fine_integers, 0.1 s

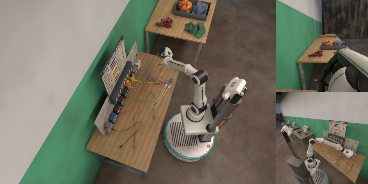R 339 -650 238, 42 -52 -75, -58 -79 22, 0, tips 24 50 155, 26 78 158, 9 64 89, -14 61 79, -31 60 72. Base. Camera 560 721 1819, 2 -50 -87, -100 5 -5
33925,-65020,23754,25051,-7108,8102,0,2425,5012,15530,2592,7786,15761,928,6383,8864,-1420,6109,7938,-3123,5972,7216,0,0,0

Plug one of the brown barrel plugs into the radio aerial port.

37620,-63710,18554,26054,-6622,7725,0,2541,6190,15015,2893,6586,15061,928,6388,8860,-1439,6147,7903,-3022,5890,7208,-1,2,1
